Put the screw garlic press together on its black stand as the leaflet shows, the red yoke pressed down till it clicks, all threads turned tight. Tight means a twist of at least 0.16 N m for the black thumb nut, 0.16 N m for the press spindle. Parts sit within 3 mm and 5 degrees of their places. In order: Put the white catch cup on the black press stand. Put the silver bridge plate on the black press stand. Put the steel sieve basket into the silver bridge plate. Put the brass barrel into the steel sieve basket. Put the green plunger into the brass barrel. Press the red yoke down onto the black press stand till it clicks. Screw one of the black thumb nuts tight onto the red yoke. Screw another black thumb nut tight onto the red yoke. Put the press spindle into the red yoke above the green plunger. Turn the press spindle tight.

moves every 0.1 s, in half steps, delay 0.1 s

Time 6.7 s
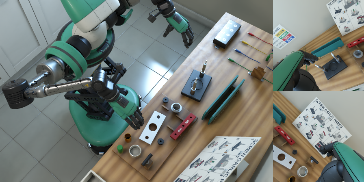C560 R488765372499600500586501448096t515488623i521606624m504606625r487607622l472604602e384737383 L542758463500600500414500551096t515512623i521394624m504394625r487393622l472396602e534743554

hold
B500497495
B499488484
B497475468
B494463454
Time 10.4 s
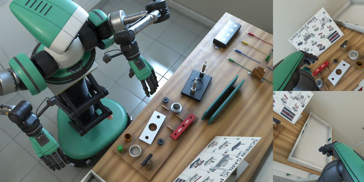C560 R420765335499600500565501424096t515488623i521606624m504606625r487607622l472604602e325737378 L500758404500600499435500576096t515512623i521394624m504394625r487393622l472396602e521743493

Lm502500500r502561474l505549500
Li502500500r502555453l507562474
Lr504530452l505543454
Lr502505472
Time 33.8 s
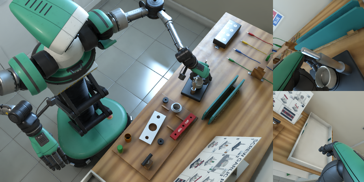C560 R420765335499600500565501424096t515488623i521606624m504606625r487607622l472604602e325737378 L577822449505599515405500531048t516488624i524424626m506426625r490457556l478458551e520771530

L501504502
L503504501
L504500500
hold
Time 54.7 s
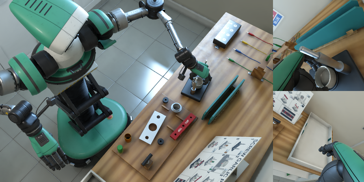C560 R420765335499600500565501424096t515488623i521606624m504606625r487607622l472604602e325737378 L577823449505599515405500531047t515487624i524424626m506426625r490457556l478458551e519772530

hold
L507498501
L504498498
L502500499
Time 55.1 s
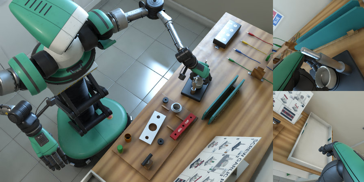C560 R420765335499600500565501424096t515488623i521606624m504606625r487607622l472604602e325737378 L578822449504599515405500530047t515488624i524425626m506426625r490457556l478458551e520772529

L500502500
hold
L501504502
L503504501
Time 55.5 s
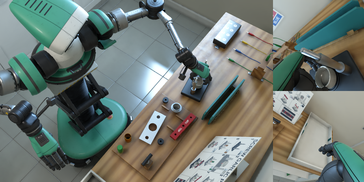C560 R420765335499600500565501424096t515488623i521606624m504606625r487607622l472604602e325737378 L577822449504599515405500531047t515488624i524424626m506426625r490457556l478458551e520772529

L505504502
L507502501
L506500499
L502500499
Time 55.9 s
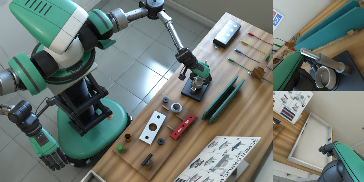C560 R420765335500600500565501424096t515488623i521606624m504606625r487607622l472604602e325737378 L578823449504599515405500531047t515488624i524425626m506427625r490457556l478458551e520772529

L500500500
L500502500
hold
L501504502
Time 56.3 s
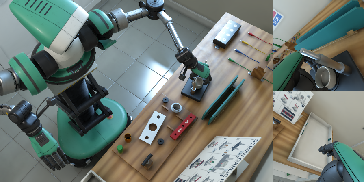C560 R420765335499600500565501424096t515488623i521606624m504606625r487607622l472604602e325737378 L577823449504599515405500530047t514488624i524425626m506427625r490457556l478458551e520772529

L503504501
L504500498
L501500497
hold
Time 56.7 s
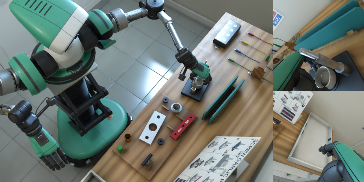C560 R420765335499600500565501424096t515488623i521606624m504606625r487607622l472604602e325737378 L577823449505599515405500530047t514488624i524425626m506427625r490457556l478458551e520772529

L500502500
hold
L500504500t502480497i499508498
L502504499
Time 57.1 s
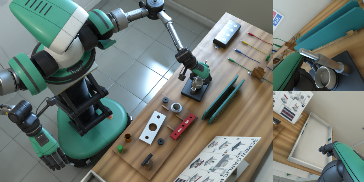C560 R420765335499600500565501424096t515488623i521606624m504606625r487607622l472604602e325737378 L577823449505599515405500531047t514488624i523425626m506427625r490457556l478458551e520772529

L501500497
L499500498
hold
L500502500
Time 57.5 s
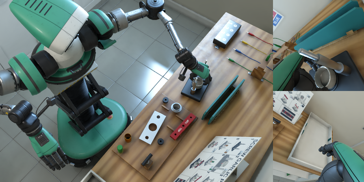C560 R420765335499600500565501424096t515488623i521606624m504606625r487607622l472604602e325737378 L577823449505599515405500531047t515488624i524424625m506426625r490457556l478458551e520772529

L500504500
hold
hold
L499502498
L499500498
L497502499
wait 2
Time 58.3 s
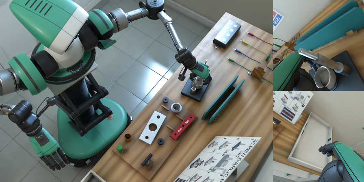C560 R420765335499600500565501424096t515488623i521606624m504606625r487607622l472604602e325737378 L577823449505599515405500531047t515488624i523424625m506426625r490457556l478458551e520772529

L500504500
L500502500
L498500501
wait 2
L498502501
L498504501
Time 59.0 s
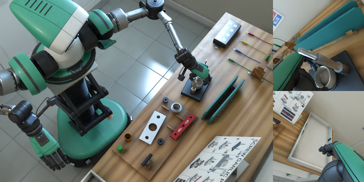C560 R420765335499600500565501424096t515488623i521606624m504606625r487607622l472604602e325737378 L577823449505599515405500531047t515488624i524424625m506426625r490457556l478458551e520772529

L500504500
L499502503
L499500503
hold
L500502500
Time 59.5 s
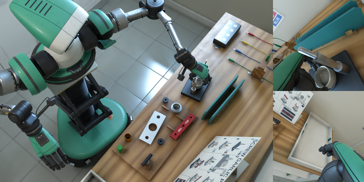C560 R420765335499600500565501424096t515488623i521606624m504606625r487607622l472604602e325737378 L576823449505599515405500531047t515487624i524424625m506426625r490457556l478458551e520772530

hold
L500504500
L501504502
L500502504
L499500503
hold
L500502500
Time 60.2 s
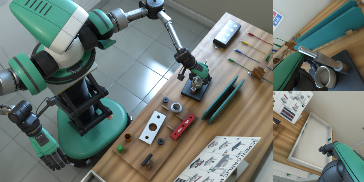C560 R420765335499600500565501424096t515488623i521606624m504606625r487607622l472604602e325737378 L576823449505599515405500531047t515487624i524424625m506426625r490457556l478458551e519772530

hold
L500504500
L501504502
L501500506
L502500504
L501502502
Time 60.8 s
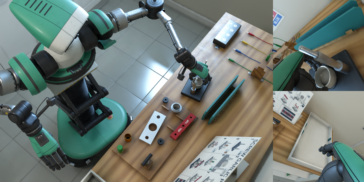C560 R420765335499600500565501424096t515488623i521606624m504606625r487607622l472604602e325737378 L576823449505599515405500531047t516487624i524424625m506426625r490457556l478458551e519772530

hold
L500504500
hold
L500500504
L502498504
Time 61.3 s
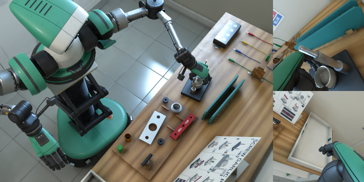C560 R420765335499600500565501424096t515488623i521606624m504606625r487607622l472604602e325737378 L576823449505599515405500531047t516487624i524424625m506426625r490457556l478458551e519772530

L503500501
hold
hold
hold
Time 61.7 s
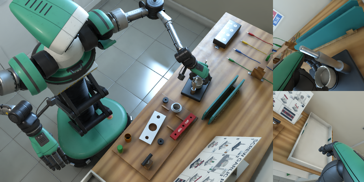C560 R420765335499600500565501424096t515488623i521606624m504606625r487607622l472604602e325737378 L577823450505599515405500531047t516487624i524424625m506426625r490457556l478458551e519772530

L501502502t500483498i499509499m500507497
Lt500492500i499504500m500503499
Lt500501500i500499500m500500501
Lm500499501
Lt500501500i500498500m500498500
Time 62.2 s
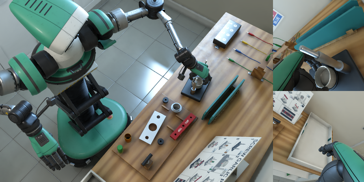C560 R420765335499600500565501424096t515488623i521606624m504606625r487607622l472604602e325737378 L577823450505599515405500531050t516489624i524423625m506425625r490457556l478458551e519772530

Lt500502500i500498500m500498500
Lt500504500i500496500m500496500
Lt500508500i500491500m500488500r500502504l500502504
Lt500512500i500486500m500483500r500501504l500501503
